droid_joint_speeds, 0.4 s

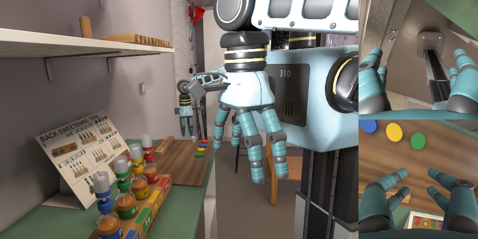R joints 79 128 -95 120 -90 74 93, 215 -535 143, 1 1 -100, 19 98 1, 31, tips 18 -24 131, 19 23 131, -19 24 131, -19 -24 131. L joints 115 64 -88 131 -65 101 -20, 331 200 331, 0 0 -100, 0 -100 0, 112, tips 19 66 131, 19 -66 131, -19 -66 131, -19 66 131. Torso joints 832. Base. Camera 517 514 485, -24 -94 -25, -96 26 -6

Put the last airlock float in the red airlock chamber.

[0.14, -0.02, -0.34, -0.79, 0.12, -0.20, -0.80, 0.72, 0.000, 0.000, 0.000, 0.000, 0.000, 0.000, 0.000, 0.000, 0.000, 0.000, 0.000, 0.000, -0.02, 0.01, -0.01, 0.01, -0.02, -0.02, 0.00, 0.00, 0.000, 0.000, 0.000, 0.000, 0.000, 0.000, 0.000, 0.000, 0.000, 0.000, 0.000, 0.000, 0.008, 0.000, 0.000, 0.000]
